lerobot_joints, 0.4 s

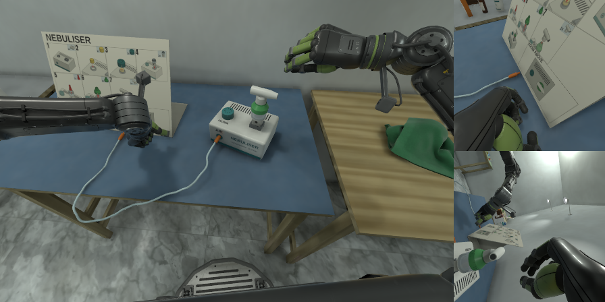R joints 57 64 -37 102 -53 47 100, 523 -204 263, 65 46 -61, -11 85 52, 5, tips 15 37 124, 24 57 126, 6 57 125, -10 40 67, -21 39 60. L joints 102 41 -115 112 58 -76 162, 529 177 52, 37 -39 -84, -33 -90 28, 20, tips 17 -22 106, 17 -71 108, 7 -43 74, -10 -40 66, -22 -39 58. Torso joints 328. Base. Camera 97 -7 490, 62 -5 -78, -8 -100 0
{"right_j1.pos": 57.3, "right_j2.pos": 64.1, "right_j3.pos": -37.3, "right_j4.pos": 102.2, "right_j5.pos": -52.6, "right_j6.pos": 47.1, "right_j7.pos": 99.8, "right_grip.pos": 5, "right_thumb_x.pos": 15.4, "right_thumb_y.pos": 37.1, "right_thumb_z.pos": 124.5, "right_index_x.pos": 23.6, "right_index_y.pos": 56.8, "right_index_z.pos": 125.9, "right_middle_x.pos": 6.2, "right_middle_y.pos": 57.0, "right_middle_z.pos": 125.3, "right_ring_x.pos": -9.9, "right_ring_y.pos": 40.1, "right_ring_z.pos": 66.5, "right_little_x.pos": -20.8, "right_little_y.pos": 39.2, "right_little_z.pos": 59.7, "left_j1.pos": 102.2, "left_j2.pos": 41.1, "left_j3.pos": -114.5, "left_j4.pos": 111.9, "left_j5.pos": 58.4, "left_j6.pos": -76.2, "left_j7.pos": 161.6, "left_grip.pos": 21, "left_thumb_x.pos": 16.5, "left_thumb_y.pos": -22.4, "left_thumb_z.pos": 106.1, "left_index_x.pos": 16.7, "left_index_y.pos": -71.4, "left_index_z.pos": 107.7, "left_middle_x.pos": 6.5, "left_middle_y.pos": -43.1, "left_middle_z.pos": 73.7, "left_ring_x.pos": -9.6, "left_ring_y.pos": -39.9, "left_ring_z.pos": 65.5, "left_little_x.pos": -21.7, "left_little_y.pos": -39.4, "left_little_z.pos": 58.5, "t1.pos": 328.1, "forward.pos": 0.0, "left.pos": 0.0, "turn_left.pos": 0.0}

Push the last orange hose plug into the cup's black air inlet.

{"right_j1.pos": 53.3, "right_j2.pos": 67.9, "right_j3.pos": -34.9, "right_j4.pos": 104.8, "right_j5.pos": -50.1, "right_j6.pos": 43.9, "right_j7.pos": 98.0, "right_grip.pos": 6, "right_thumb_x.pos": 15.6, "right_thumb_y.pos": 36.4, "right_thumb_z.pos": 124.9, "right_index_x.pos": 23.3, "right_index_y.pos": 56.0, "right_index_z.pos": 125.2, "right_middle_x.pos": 6.2, "right_middle_y.pos": 57.1, "right_middle_z.pos": 125.0, "right_ring_x.pos": -10.0, "right_ring_y.pos": 40.1, "right_ring_z.pos": 66.7, "right_little_x.pos": -21.2, "right_little_y.pos": 39.3, "right_little_z.pos": 59.8, "left_j1.pos": 96.7, "left_j2.pos": 46.5, "left_j3.pos": -114.8, "left_j4.pos": 107.1, "left_j5.pos": 45.1, "left_j6.pos": -81.6, "left_j7.pos": 159.8, "left_grip.pos": 21, "left_thumb_x.pos": 16.6, "left_thumb_y.pos": -21.5, "left_thumb_z.pos": 106.1, "left_index_x.pos": 16.6, "left_index_y.pos": -71.7, "left_index_z.pos": 107.6, "left_middle_x.pos": 6.5, "left_middle_y.pos": -43.1, "left_middle_z.pos": 73.8, "left_ring_x.pos": -9.6, "left_ring_y.pos": -40.3, "left_ring_z.pos": 65.7, "left_little_x.pos": -20.8, "left_little_y.pos": -39.4, "left_little_z.pos": 59.8, "t1.pos": 326.6, "forward.pos": -0.1, "left.pos": 0.0, "turn_left.pos": 0.0}
